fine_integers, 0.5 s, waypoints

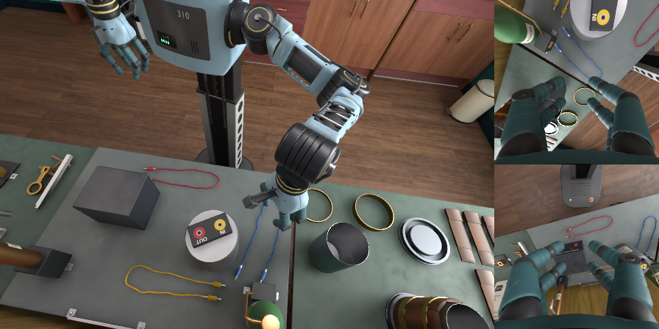R 280 -48 465, 0 0 -100, 0 100 0, 34, tips 19 -25 131, 19 25 131, -19 25 131, -19 -25 131. L 457 447 370, 0 -1 -100, -69 -73 0, 33, tips 19 25 131, 19 -25 131, -19 -25 131, -19 25 131. Base. Camera 660 433 846, -50 -17 -85, -39 92 4
27998,-4805,46495,-8,-31398,40,3368,1857,-2511,13060,1857,2477,13120,-1857,2477,13120,-1857,-2477,13120,45700,44689,37018,29140,-11607,93,3335,1857,2478,13106,1857,-2477,13125,-1857,-2478,13125,-1857,2474,13125,0,0,0

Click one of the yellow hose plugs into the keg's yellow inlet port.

28028,-4902,46488,0,-31380,23,3425,1857,-2474,13078,1857,2539,13147,-1857,2539,13147,-1857,-2539,13147,45755,44602,37058,29148,-11611,78,3345,1857,2527,13045,1857,-2545,13152,-1857,-2545,13152,-1857,2544,13152,9743,-1246,-1384
